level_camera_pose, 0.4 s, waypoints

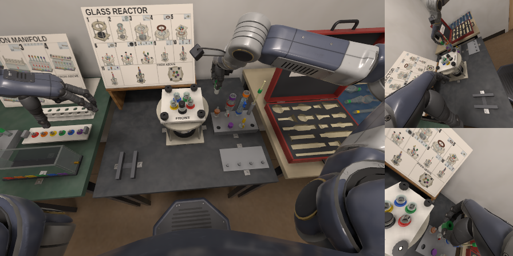R 89 365 422, 0 100 0, -8 0 100, 13, tips 16 31 124, 24 57 125, 6 61 125, -10 42 56, -22 42 51. L -322 314 240, 0 100 0, -86 0 -51, 96, tips 15 11 123, 24 -105 124, 6 -105 125, -10 -40 66, -22 -39 59. Base. Camera 609, 0 84 54, 100 0 0
R522591356500600500492500600013t500500500i500500500m500500500r500500500l500500500 L420579310500600500414500449096t500500500i500500500m500500500r500500500l500500500 B500500500

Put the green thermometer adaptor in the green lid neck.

R499588357500600500492500600000t501515495i498493498m500491496l501500500 L419579310500600500414500449096i500500501r500500499
